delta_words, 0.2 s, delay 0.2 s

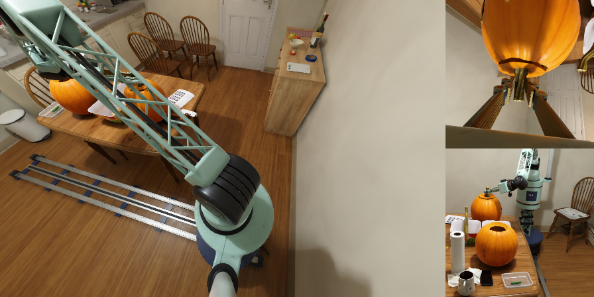R -528 492 855, 75 44 49, -55 0 83, 32. Base. Camera 808, 0 82 57, 100 0 0

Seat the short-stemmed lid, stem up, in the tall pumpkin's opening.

R right 1 down 14 tipaway 0 close 31 B500500500
